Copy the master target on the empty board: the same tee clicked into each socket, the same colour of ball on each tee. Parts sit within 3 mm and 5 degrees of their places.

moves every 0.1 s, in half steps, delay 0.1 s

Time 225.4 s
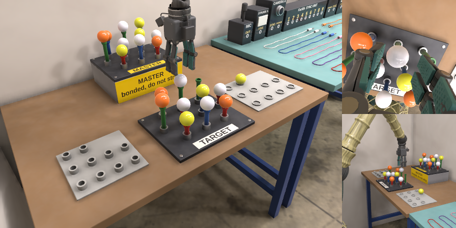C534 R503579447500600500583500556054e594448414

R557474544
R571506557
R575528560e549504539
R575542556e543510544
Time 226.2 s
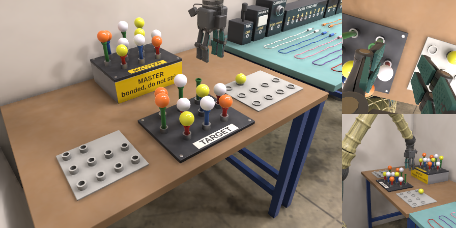C534 R530581468500600499583500556054e615448426

R573546556
R573546556e537520540
R573546556e539522542
R568546553e532522537
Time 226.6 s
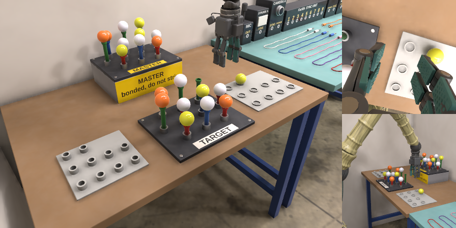C534 R547591480500600499583500556054e623451434

R561544546e524520532
R548538535e517518526
R535532526
R524528517
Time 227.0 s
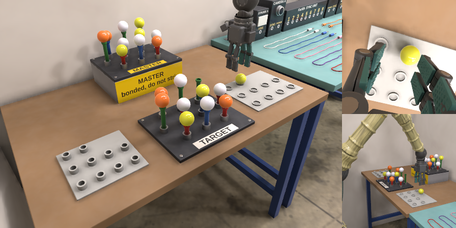C534 R560601490500600499583500556054e629456442

R513520511
R506512503
hold
hold
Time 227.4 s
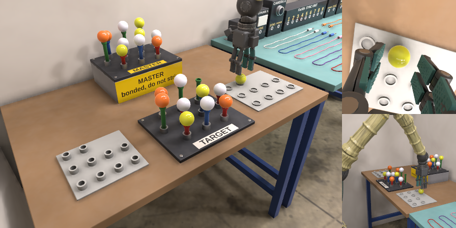C534 R564606492500600500583500556054e629459445

hold
R498514500
R498532500
R498546500
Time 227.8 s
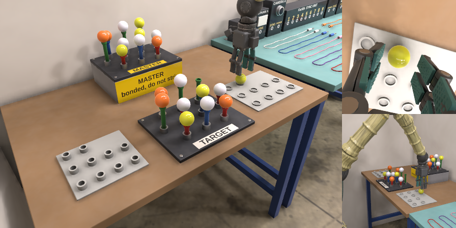C534 R564607492500600500583500556054e629459445

R500546498
R500534498
R502522498
hold
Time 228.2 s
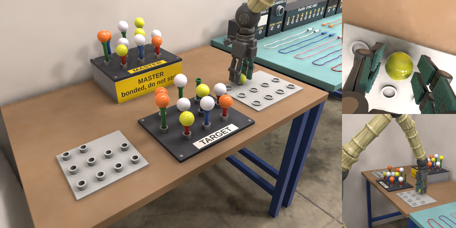C534 R564616492500600500583500556054e624463448

R500502498
hold
R498500500500500500478
R500500500
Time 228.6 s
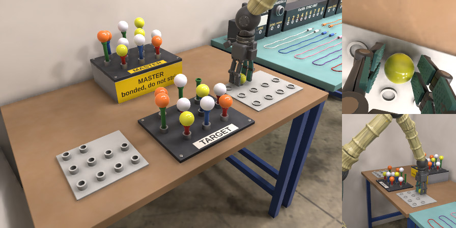C534 R564617492500600500583500556054e623464449

hold
R500498498
hold
R500498500500500500491
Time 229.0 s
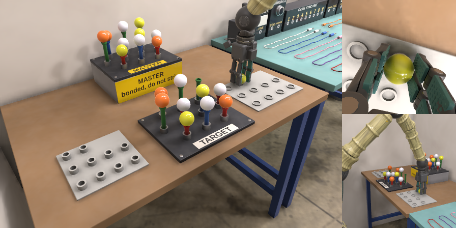C534 R564617492500600500583500556040e623464449

hold
hold
hold
R496484496
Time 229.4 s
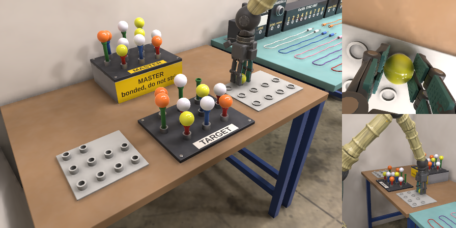C534 R564617492500600500583500556040e623464449

R489464491e515484486
R469446473
R447438456
R429442441
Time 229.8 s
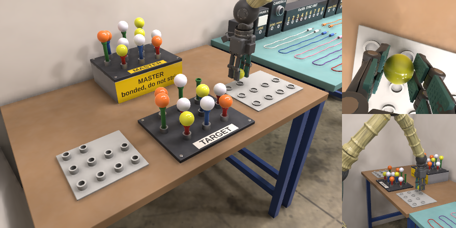C534 R559609489500600500583500556040e624460446

R423448438
R423452438e466478462
R421454438e468482463
R418456435e461484460
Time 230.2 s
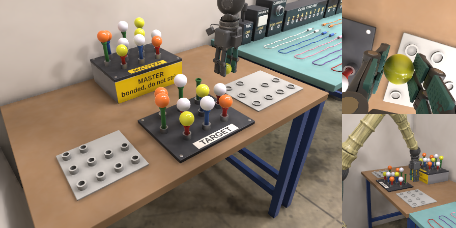C534 R543598476501600500583499556040e616454435

R416458435e459486460
R421466438e460490464
R432478445e460496470
R447498456e462502482
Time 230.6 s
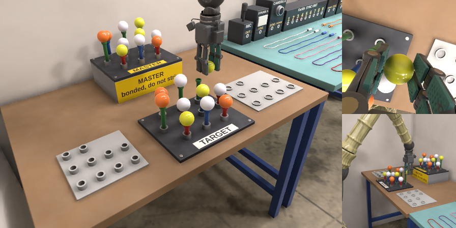C534 R525590463501600500583499556040e607451427

R460514468
R476520483
R491518495
hold
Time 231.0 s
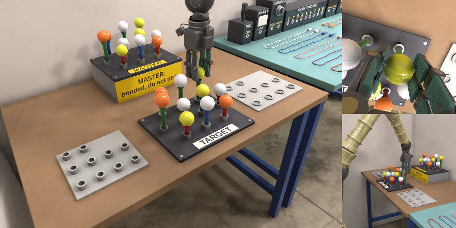C534 R518593457500600500583500556040e599452424

R502502500
hold
hold
R500502500500500500514
hold
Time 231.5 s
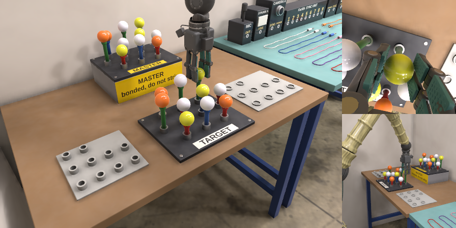C534 R518593457500600500583500556040e599452424

hold
hold
R500490498
R500476498
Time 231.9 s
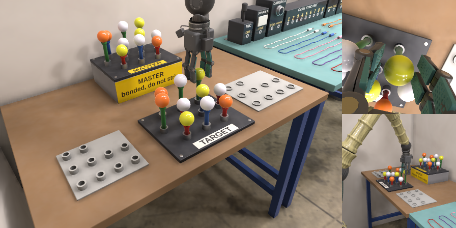C534 R518594457500600500583500556054e598452424

R500452500500500500513
R500424500
R509406505
R524402515e565470485
